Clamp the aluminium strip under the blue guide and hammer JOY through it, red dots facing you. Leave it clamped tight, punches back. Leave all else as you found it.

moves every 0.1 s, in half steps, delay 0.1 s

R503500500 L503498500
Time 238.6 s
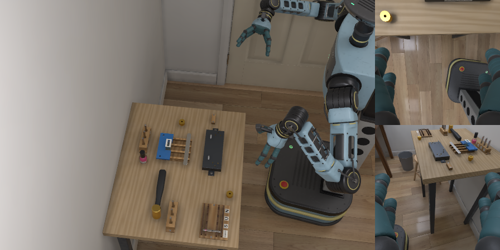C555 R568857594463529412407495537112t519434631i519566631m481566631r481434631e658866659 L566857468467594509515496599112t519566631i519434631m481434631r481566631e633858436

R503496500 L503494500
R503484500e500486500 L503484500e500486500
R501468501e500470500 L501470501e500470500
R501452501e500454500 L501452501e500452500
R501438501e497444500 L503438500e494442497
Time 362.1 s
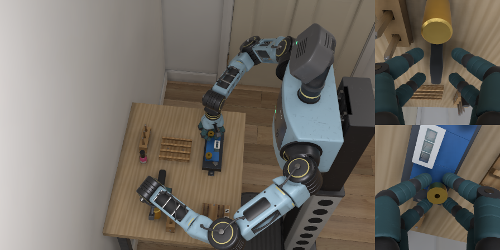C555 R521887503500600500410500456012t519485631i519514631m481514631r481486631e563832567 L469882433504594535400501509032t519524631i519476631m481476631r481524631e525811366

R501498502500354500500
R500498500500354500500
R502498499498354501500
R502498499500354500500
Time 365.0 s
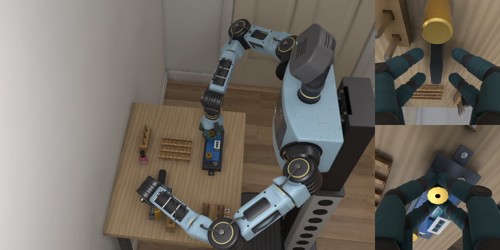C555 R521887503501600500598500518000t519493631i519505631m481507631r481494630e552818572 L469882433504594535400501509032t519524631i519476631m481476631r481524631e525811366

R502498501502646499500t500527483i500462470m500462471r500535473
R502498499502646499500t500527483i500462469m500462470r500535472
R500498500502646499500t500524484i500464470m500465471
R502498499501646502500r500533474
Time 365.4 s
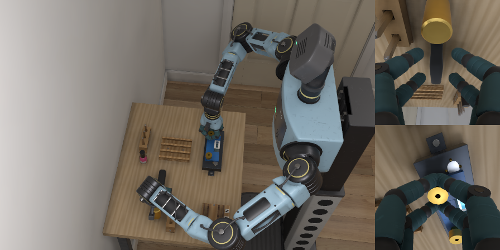C555 R521887503501600500579499439000t519497629i519503631m481504630r481497629e555822571 L469882433504594535400501509032t519524631i519476631m481476631r481524631e525811366

R502498499501646502500m500464471
R502498499501646502500
R502498499500646500500
R502498499500646500500
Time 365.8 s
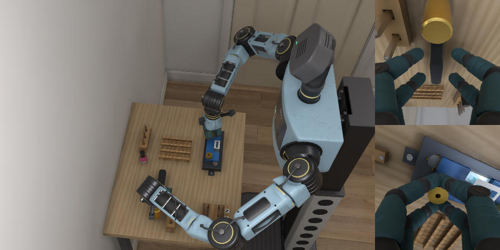C555 R521887504500600500498500400000t519498629i519504631m481505631r481497629e558826570 L469882433504594535400501509032t519524631i519476631m481476631r481524631e525811366

R500498500500646500500
R500498500500646500500
R500498500500646500500i500462468
R500498500500646500500e517524487
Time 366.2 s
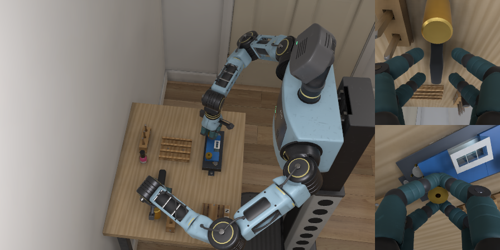C555 R521887504500600500431500427000t519498629i519505632m481505631r481498629e562830568 L469882433504594535400501509032t519524631i519476631m481476631r481524631e525811366

R499500498501646502500
R499500498501646502500m500463469
R500500500501646502500
R500498500500646500500
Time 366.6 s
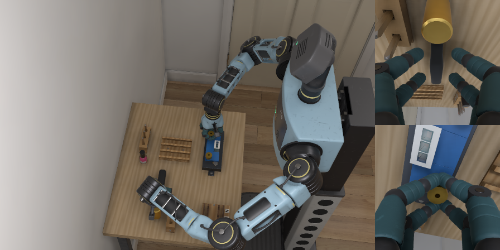C555 R521887503500600500400500502000t519498629i519506632m481506632r481498629e566835565 L469882433504594535400501509032t519524631i519476631m481476631r481524631e525811367

R500498500500646500500
R500500500500646500500
R502500499500646500500
R502498499502644499500t499520487e529536463
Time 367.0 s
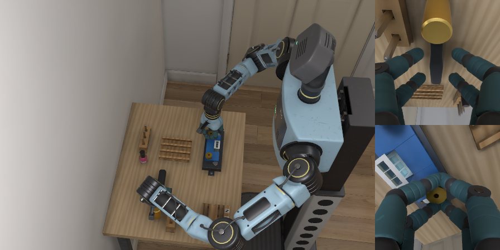C555 R521887504500600499435501576000t519500627i519505632m481506632r481500628e571841561 L469882433504594535400501509032t519524631i519476631m481476631r481524631e525811367

R501498498502644499500r500530476
R501498498502646499500
R501498498502638501500i500460466m500461468
R502500499502600501500
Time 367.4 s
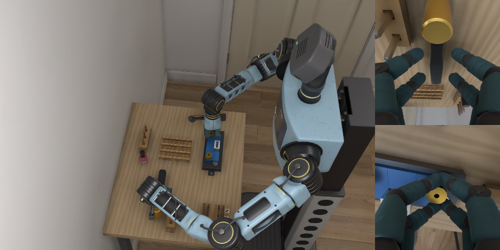C555 R521887504501600500511500599000t519500628i519507633m481508632r481500628e577847553 L469882433504594535400501509032t519524631i519476631m481476631r481524631e525811367

Ri500459466
R500500500500520500500
R500498500t499518489i500462470m500462471r500527479
Rt499513493i500468478m500469479r500521486
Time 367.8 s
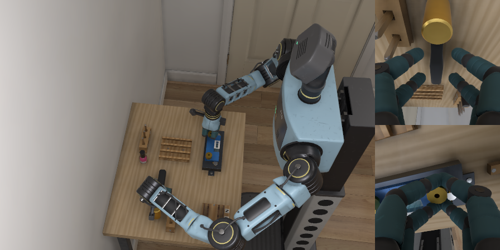C555 R521887503501600500535500594000t519500628i519507633m481508632r481500628e579849550 L469882432504594535400501509032t519524631i519476631m481476631r481524631e525811367

Rt499516491i500465474m500466476r500524483
Rt499513492i500468477m500469478r500521485
Rt499503498i500482488m500482489r500508495
Rt499491503i500500497m500500497r500492502
Rt499486504i500507499m500506499r500486504
Ri500506499
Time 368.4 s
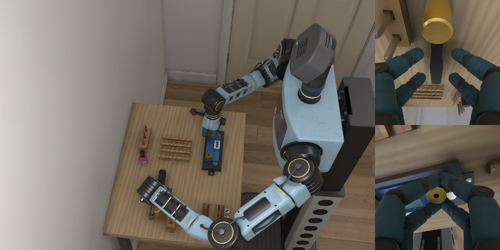C555 R521887504501600500535500594000t519493630i519509631m481510631r481496628e579849550 L469882433504594535400501509032t519524631i519476631m481476631r481524631e525811367

Rt500491502r500488503
Rt500497500r500490502
Rr500496501
R502500499501474502500t500501500r500499500
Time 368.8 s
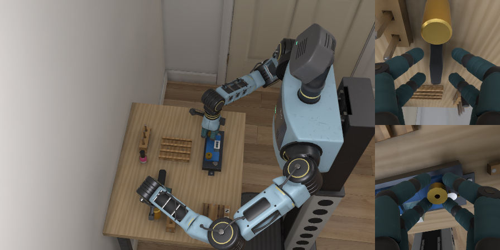C555 R520887503501600500535500594013t518485631i519514631m481514631r481485631e579849550 L469882432504594535400501509032t519524631i519476631m481476631r481524631e525811367

R504500499501430502500r500501500e476478533
R504500499500388500500
R504500501500364500500
R502500501500356500500
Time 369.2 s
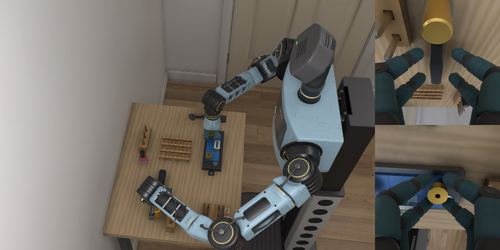C555 R521887503500600501485499599013t518486631i519514631m481514631r481486631e574845556 L469882432504594535400501509032t519524631i519476631m481476631r481524631e525811366

R501498502500356500500
R502498501499356498500
R502498499499354498500
R502500499498354499500
